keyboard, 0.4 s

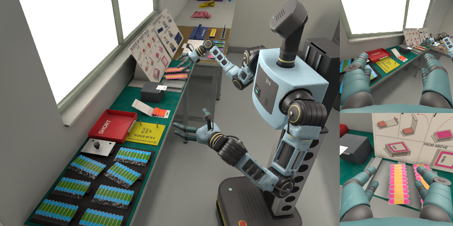R 41 768 1534, -82 57 -3, -4 1 100, 84, tips 19 -50 131, 19 50 131, -19 50 132, -19 -49 132. L 61 615 758, -51 12 85, 85 -7 52, 112, tips 19 66 131, 19 -66 131, -19 -66 131, -19 66 131. Base. Camera 1675, -2 60 80, 100 3 0

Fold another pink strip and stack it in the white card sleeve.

R> w1
